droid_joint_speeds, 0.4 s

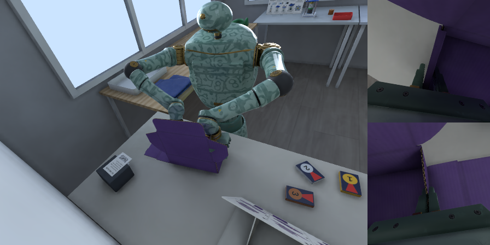R joints 115 27 -125 111 71 -66 118, 561 -115 805, 50 5 -86, 4 -100 -4, 4. L joints 111 15 -113 83 124 -101 98, 556 120 827, 1 27 -96, 0 -96 -27, 20. Torso joints 219. Base. Camera 1076 256 1508, -66 -38 -65, -37 91 -15

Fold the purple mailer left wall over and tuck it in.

[0.00, 0.00, 0.00, 0.00, 0.00, 0.00, 0.00, 1.00, -0.14, 0.43, 0.30, 0.27, -0.24, 0.45, -0.30, 0.92, 0.000, 0.000, 0.000, 0.000]
